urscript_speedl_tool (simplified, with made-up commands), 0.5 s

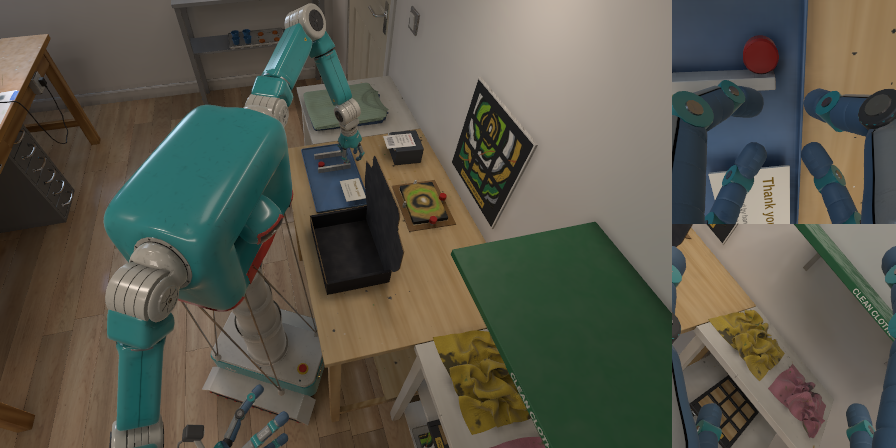R -85 672 118, 78 9 62, 62 5 -79, 126, tips 0 -73 123, 72 0 123, 0 72 123, -72 0 123. L 60 982 1106, 10 99 9, 53 -13 84, 36, tips 0 25 123, 25 0 123, 0 -25 123, -25 0 123. Base. Camera 1058, 0 78 62, 100 0 0

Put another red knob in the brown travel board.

right: speedl(in_tool([0.000, 0.000, 0.000, 0.00, 0.00, 0.00]), a=5)
right: rq_move(0)
right: set_thumb([0.000, 0.000, 0.000])
right: set_index([0.000, 0.000, 0.000])
right: set_middle([0.000, 0.000, 0.000])
right: set_ring([0.000, 0.000, 0.000])
left: speedl(in_tool([0.023, 0.000, 0.002, 0.03, 0.02, -0.01]), a=5)
left: rq_move(177)
left: set_thumb([0.000, 0.006, 0.000])
left: set_index([0.004, 0.000, 0.000])
left: set_middle([0.000, -0.004, 0.000])
left: set_ring([-0.006, 0.000, 0.000])
set_base([0.000, 0.000, 0.000])
